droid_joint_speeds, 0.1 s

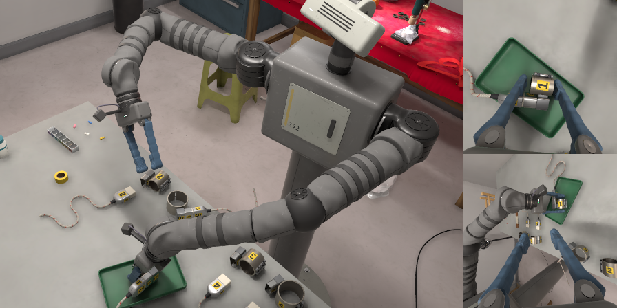R joints 77 89 -71 123 -80 67 10, 445 -289 1071, 30 64 -71, 9 -76 -65, 49. L joints 84 -13 -117 47 -78 59 -56, 572 -204 807, -1 -36 -93, -100 2 0, 57. Camera 1060 340 1956, -62 -38 -69, -59 80 8

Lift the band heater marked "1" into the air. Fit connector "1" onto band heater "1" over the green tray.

[0.00, 0.00, 0.00, 0.00, 0.00, 0.00, 0.00, 0.61, 0.09, 0.05, 0.02, 0.11, 0.00, 0.02, 0.05, 0.54]
